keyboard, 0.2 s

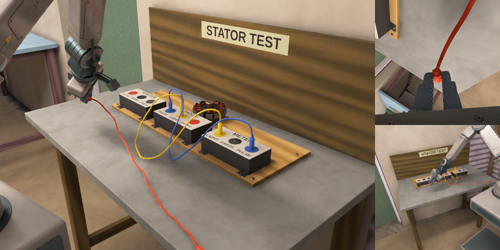R -305 373 1004, -23 76 61, -39 50 -78, 11. Base. Camera 491, -1 43 91, 100 2 0

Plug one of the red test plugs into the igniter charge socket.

> d11 r16 w20 q5 l7 x11
